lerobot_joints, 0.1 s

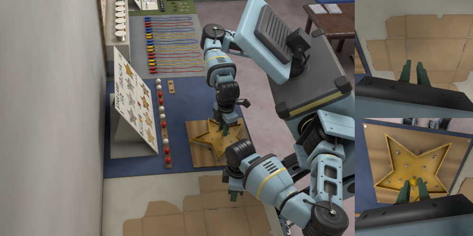R joints 130 18 -98 122 93 -81 78, 360 -24 64, 0 0 -100, -44 90 0, 21. L joints 139 80 -98 135 -82 94 -132, 361 338 112, -1 0 -100, 13 99 0, 16. Torso joints 324. Base. Camera 569 1186 1222, -1 -74 -67, -100 0 1
{"right_j1.pos": 130.4, "right_j2.pos": 17.9, "right_j3.pos": -98.0, "right_j4.pos": 122.1, "right_j5.pos": 93.2, "right_j6.pos": -81.4, "right_j7.pos": 77.6, "right_grip.pos": 19, "left_j1.pos": 138.8, "left_j2.pos": 79.5, "left_j3.pos": -98.1, "left_j4.pos": 135.2, "left_j5.pos": -82.0, "left_j6.pos": 93.8, "left_j7.pos": -131.8, "left_grip.pos": 15, "t1.pos": 324.0, "forward.pos": 0.0, "left.pos": 0.0, "turn_left.pos": 0.0}

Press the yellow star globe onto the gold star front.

{"right_j1.pos": 129.3, "right_j2.pos": 17.7, "right_j3.pos": -99.0, "right_j4.pos": 121.9, "right_j5.pos": 91.7, "right_j6.pos": -80.8, "right_j7.pos": 77.6, "right_grip.pos": 9, "left_j1.pos": 138.8, "left_j2.pos": 79.6, "left_j3.pos": -98.1, "left_j4.pos": 135.2, "left_j5.pos": -82.0, "left_j6.pos": 93.8, "left_j7.pos": -131.8, "left_grip.pos": 15, "t1.pos": 323.9, "forward.pos": 0.0, "left.pos": 0.0, "turn_left.pos": 0.0}
